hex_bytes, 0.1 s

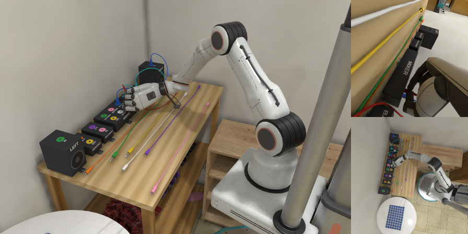R -239 715 1212, -80 36 49, -52 0 -85, 0, tips 22 53 155, 26 78 157, 9 64 88, -14 62 79, -32 60 71. Base. Camera 1620, 0 55 84, 100 -1 0

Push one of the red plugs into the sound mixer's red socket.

8038007FC800800800FFD7FB7CC81380683A81A80080080080A8037F2800800800800800800
